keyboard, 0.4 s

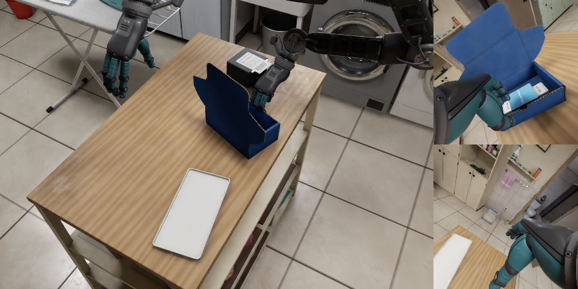R -194 580 705, 0 100 0, -49 0 -87, 96, tips 15 -12 123, 21 106 124, 4 106 125, -13 107 122. L 139 884 939, -2 100 1, 72 1 70, 36, tips 15 -21 124, 25 -71 125, 4 -72 125, -12 -72 121. Base. Camera 1837, -1 76 65, 100 1 0

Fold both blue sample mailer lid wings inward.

L> r1 index -2 0 0
